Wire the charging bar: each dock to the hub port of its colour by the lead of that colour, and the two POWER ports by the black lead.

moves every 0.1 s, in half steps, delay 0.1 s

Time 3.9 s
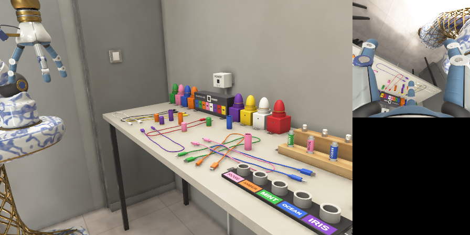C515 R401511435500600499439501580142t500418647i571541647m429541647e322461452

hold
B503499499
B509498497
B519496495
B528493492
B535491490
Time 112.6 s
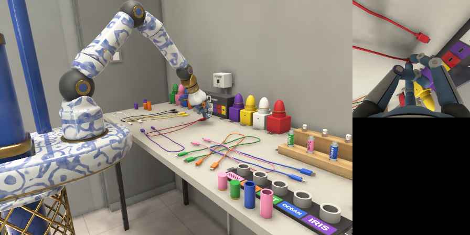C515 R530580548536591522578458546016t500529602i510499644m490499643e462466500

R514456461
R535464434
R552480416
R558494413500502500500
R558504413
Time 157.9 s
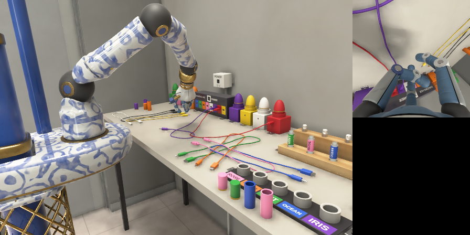C515 R502571544483589543463454581028t500528602i517510647m483510646e488480449

R450498460496432502500
R446498459498432500500e515532481
R442498457498432500500e513526487
R446510457496436500500e512524497
R454524462496440500500
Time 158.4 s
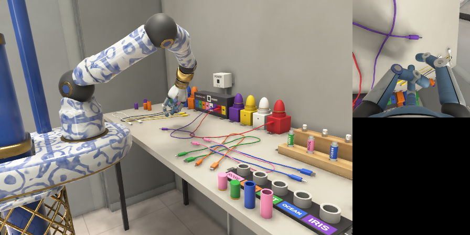C515 R487572533464590523423457547028t500528602i517510647m483510646e491487445

R471536477498456500500
R488538491500476500500
R498526500
hold
R500500500
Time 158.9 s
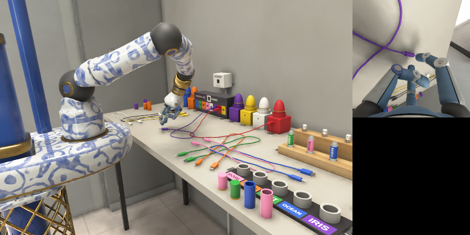C515 R484579529460590514415457530028t500528602i517510647m483510646e494492447

hold
R500500500
R504506500
R508514502500498500500
R506522502
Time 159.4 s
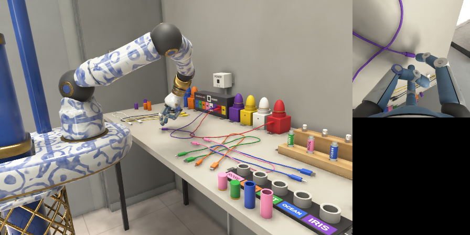C515 R484580530460590514414457530028t500528602i517510647m483510646e494493447

R502528502498498498500
R502526500
R502520500
R500512500
R498508500
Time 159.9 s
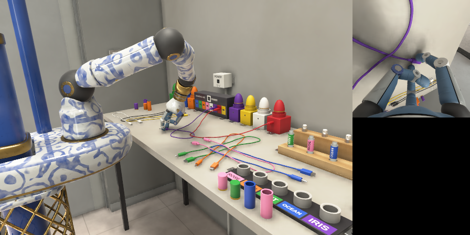C515 R485586530460591513414458529028t500528602i517510647m484510646e495496449

hold
R498506500500500500500i499500500m499499501
Rm499499502
Ri499499501
R498504500m498498502
R498502498i498498500
R498500496
R498498496i501500499m500500499
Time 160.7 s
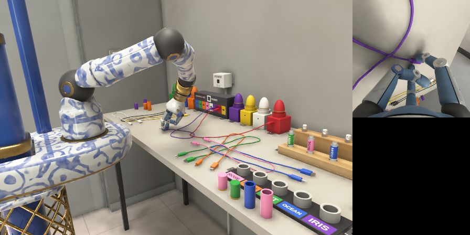C515 R485586530460591514414458529027t500528602i516510647m484509647e495496449

R498500498
Rm502501498
Rm500501499
Rm499500500
Rm499500501
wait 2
R500498500500502502500
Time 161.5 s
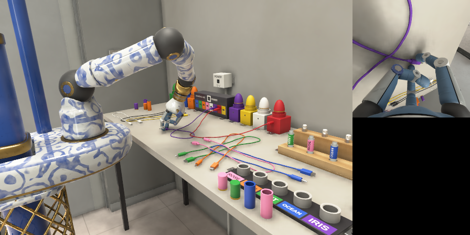C515 R485586529460591513414458529029t500528602i517509646m483510647e495495449

hold
R500500500
hold
Ri498499501
Ri482490493m519489492
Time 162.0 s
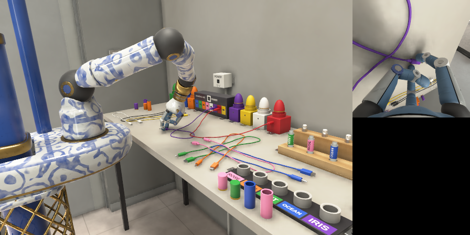C515 R485586529460590513415457530028t500528602i517509647m483510647e495496449

Ri481489492
hold
Ri479491487m521491488
Ri478493486m521493487
hold
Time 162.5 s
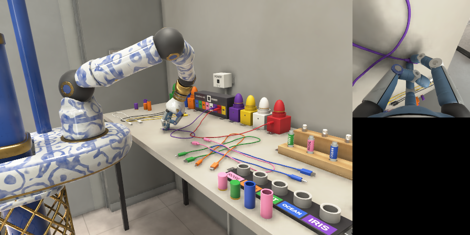C515 R484585529460590513415457530016t500528602i510500644m490500644e495495449

Ri478495487
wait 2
R502486500
R502472500
R500470500
R500478500
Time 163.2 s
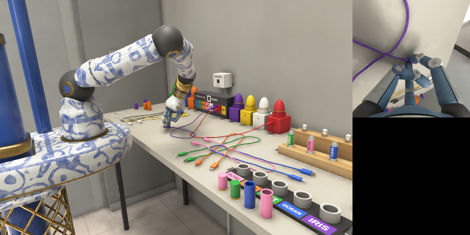C515 R485581529460591513414458530016t500528602i509499644m490499644e494493448

R500488500
hold
hold
hold
R496480498500504500500
R498460494500512500500
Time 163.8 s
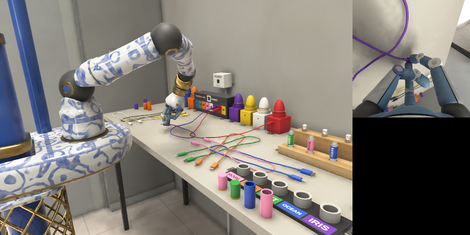C515 R485579529460590513415457530016t500528602i509499644m490499644e493491447

R518454495500530498500
R544462498500546498500
R558478499500556500500
R560492501500556500500e487486479
R558500501500556500500e489486485
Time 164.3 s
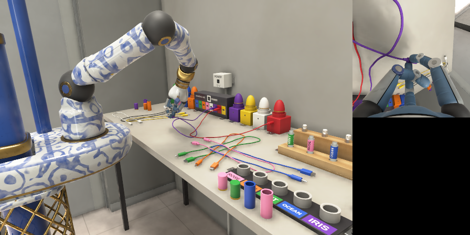C515 R494570529468591527430458558016t500528602i509499644m490499644e488483441

R556502503498556498500e486480493
R552502503498558498500
R550504502498558498500
R548504502500558498500
R548504504500558498500
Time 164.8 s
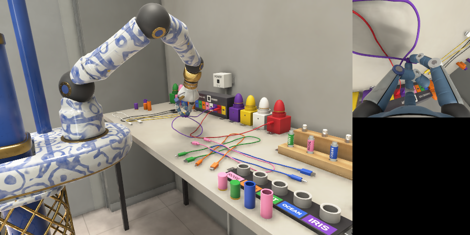C515 R508571530485591538468459586016t500528602i509499644m490499644e485477442

R546504504498558498500
R546504504498558500500
R546504506498558498500
R548504506498558498500
R546504508498558498500
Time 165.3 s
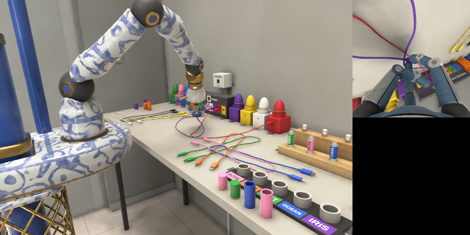C515 R521573532507592539517460590016t500528602i509499644m490499644e480469453

R548504510498558498500
R551504512498558498500
R553504513498558500500
R555504513498556500500
R559506517498556498500
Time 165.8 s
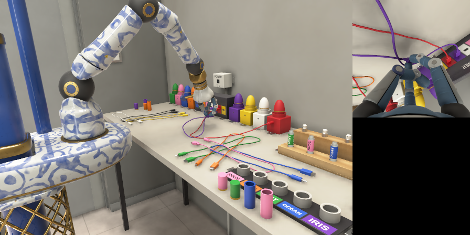C515 R535574534525592530560461570016t500528602i509499644m490499644e476466471

R563506523498556498500e500522576
R563506527498550498500e507532570
R551508524498536500500
R535508522498518500500
R521504513
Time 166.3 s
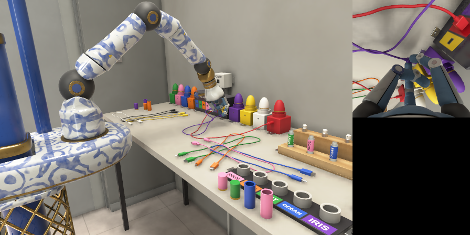C515 R550576540534592516583462540016t500528602i509499644m490498644e478473486

R512502507500502498500
hold
R502500502
hold
hold
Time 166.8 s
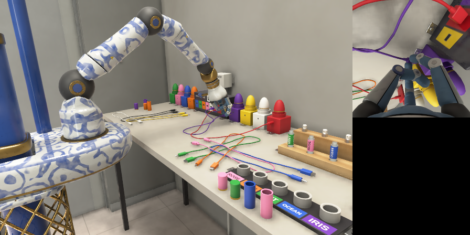C515 R553576542535592516584461539016t500528602i509499644m490498644e479474488

hold
R506500506500494500500
R513498513500488500500
R516498511
R514500509
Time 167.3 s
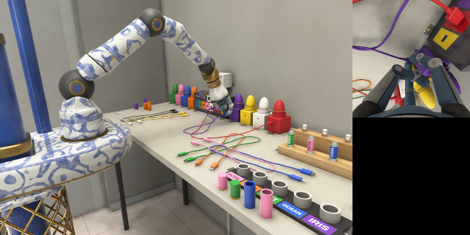C515 R555576543534592517582462543016t500528602i509499644m490498644e481476487

R512500509
R512500507
R512500507
R512498507
R514498509
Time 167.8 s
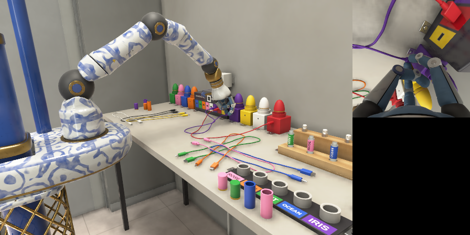C515 R557576545534592517582462543017t500528602i509495643m489495643e482479488

R514500509
R512500507
hold
hold
hold
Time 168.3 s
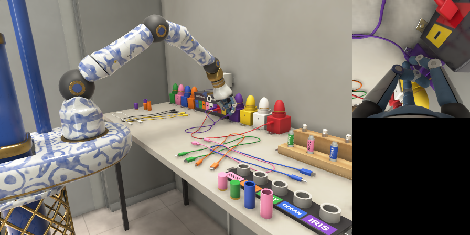C515 R559576546534592517582462543015t500528602i506500643m489493643e483481488

R506500502
R510500504
hold
hold
hold
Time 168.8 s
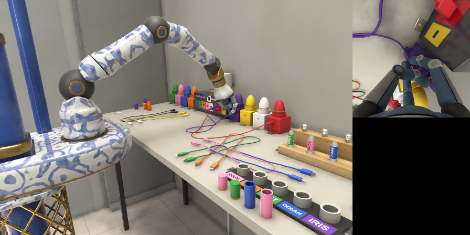C515 R560576547534592517582462543015t500528602i505501643m489491642e483482489

R488498493502498498500
R477496485504494494500
R471496481507486484500
R473498481511480475500
R473498483513476471500
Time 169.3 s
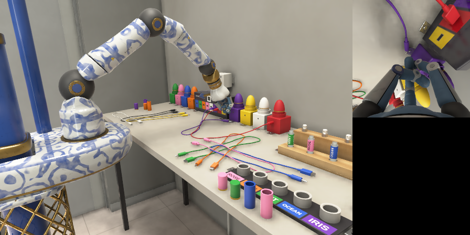C515 R555576544542587526573450548015t500528602i496503639m509490630e478473486

R483498489509484482500
hold
hold
R500500500500500500500
hold
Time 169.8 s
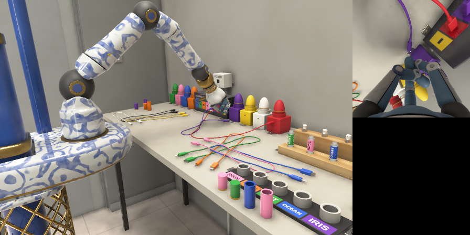C515 R553575543547582532565443550015t500528601i496503639m510490630e476470485

Rt500500501
Ri501496500m496507504
Ri519506507m480516516
Ri519506507m481515515
Rm480515513
Rm487510506
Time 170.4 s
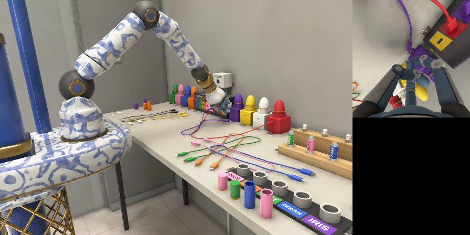C515 R553575543547582532565443550018t500528603i513508646m492504644e476470485

hold
hold
Rt500500499
hold
Rt500501500
Rt500500501
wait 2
R494510508500506500500t500500499
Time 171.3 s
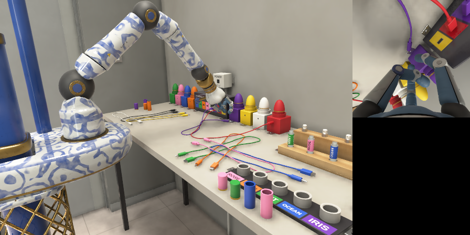C515 R553575543547582532565443550026t500528603i515509646m485509646e476470485

R487518517500516500500t500500499
R485518521500532500500t500501500
R489510517502546498500t500500501
R493504516502554498500
R495502516502556498500
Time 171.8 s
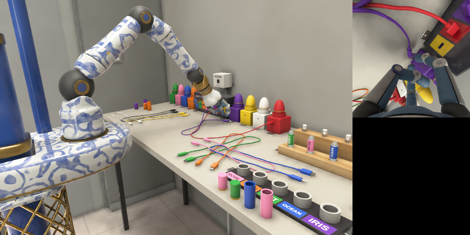C515 R550579546553582520576443531026t500529602i515509646m485509646e464473507

R495504516500556496500
R495506516500556496500
R493506518500556498500
R495508516502556498500
R497510516502554498500
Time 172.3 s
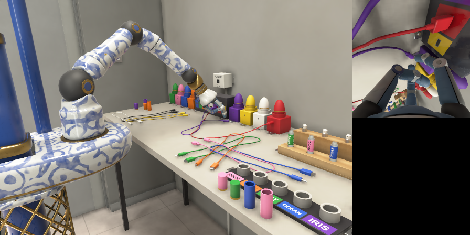C515 R549581549557582495582442494026t500528603i515509646m485509646e455482522

R497514514500552498500
R498518510500536498500
R498520504500518498500
R498516500
R500510500
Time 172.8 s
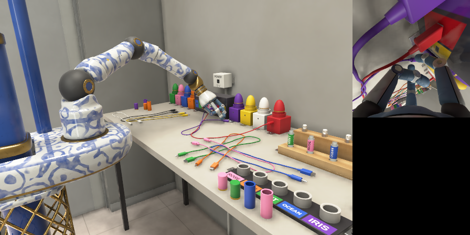C515 R548586551553581474573441464026t500528603i515509646m485509646e454497530

hold
R500502500
hold
hold
hold
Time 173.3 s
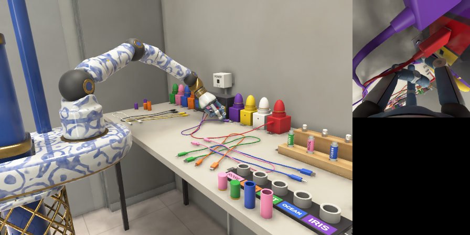C515 R548587551553581474573441465026t500528603i515509646m485509646e454497530

R500500498
hold
R500502500
hold
R500500500
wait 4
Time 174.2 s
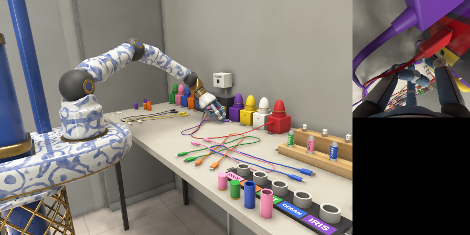C515 R548587551553581475573441465026t500528603i515509646m485509646e454497530

R500502500
hold
hold
hold
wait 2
R500502498
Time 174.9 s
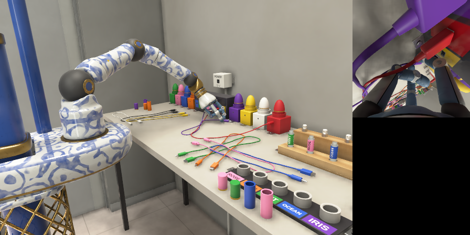C515 R548588551553581475573441465026t500528603i515509646m485509646e454497530

hold
hold
hold
Ri488493494
Rm508495499
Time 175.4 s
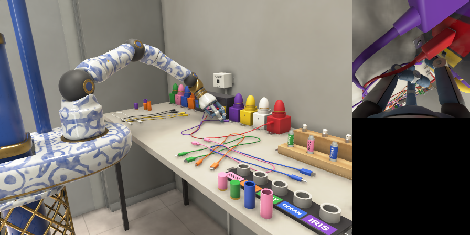C515 R548588551553581475573441465024t500528603i513508646m485509646e454498530

Ri488493493m512493494
Ri489493492m511493493
Ri489494492
Ri489497493m507496495
Rt500499497i491500495
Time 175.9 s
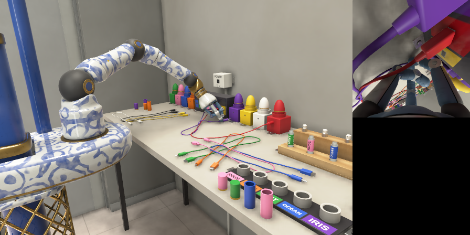C515 R548588551553581475573441465013t500528603i503498639m489505644e454498530

Ri495503499m506497497
Rt500499497i495500497m506496497
hold
hold
Rt500501503
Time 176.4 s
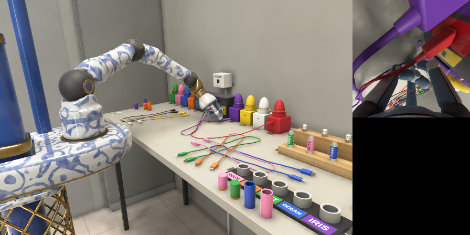C515 R548588551553581474573441465013t500527599i496495634m492505643e454498530

hold
hold
Ri510509511m489506501
Ri520514512m489506502
Ri520513512m490504503
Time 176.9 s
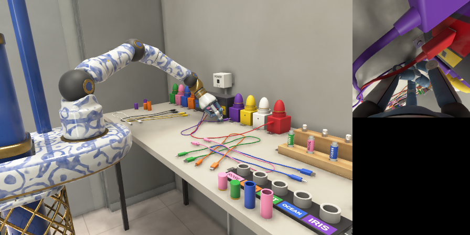C515 R548588551553581475573441465014t500528602i500500639m486509644e454497530

R502500500i518510508
hold
Rm500500501
hold
hold
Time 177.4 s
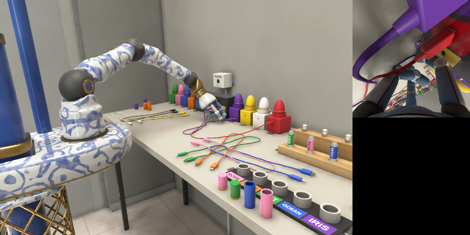C515 R548588551553581475573441465029t500528602i515509646m482510646e454498530

Ri503501501
hold
hold
hold
R496488500500496502500
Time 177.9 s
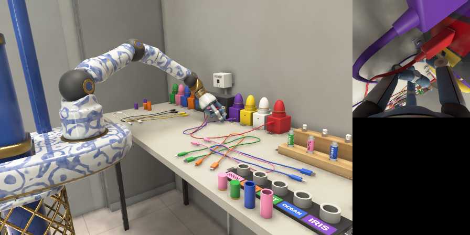C515 R548588551553581475573441465030t500528602i517510646m482510647e454498530

R492478500502488504500
R488478495503466514500
R488486493505446522500
R488490491505434526500
R490490494503432528500
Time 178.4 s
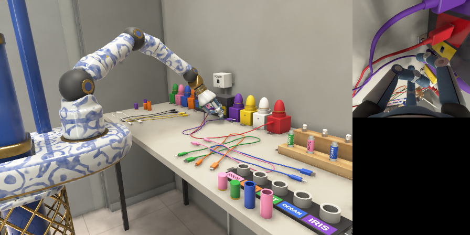C515 R546584551548587491586451487030t500528602i518510647m482510647e456486523

R490490496499434528500
R490490498497440526500
R488490501499458518500
R486492503500478510500
hold
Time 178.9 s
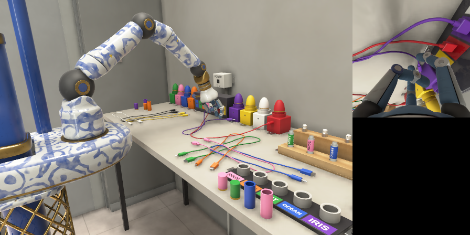C515 R542581551530595511589468532030t500528602i518510647m482510647e470476503

R496500502500498502500
R500500500
hold
Ri491495500m508495500
Ri489494500m511494500
hold
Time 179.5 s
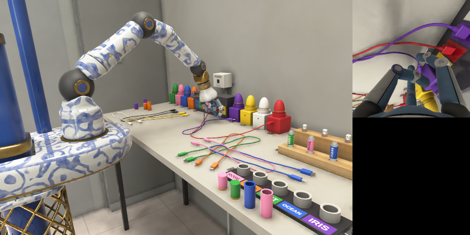C515 R541581551529595511589469533029t500528602i517510647m483510647e470476503

hold
hold
hold
hold
hold
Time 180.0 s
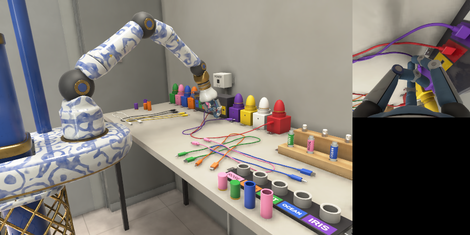C515 R541581551529595511589469533014t500528602i508504647m492504647e471476503

hold
hold
Ri496498497m504498497
hold
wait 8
R504510500500506500500
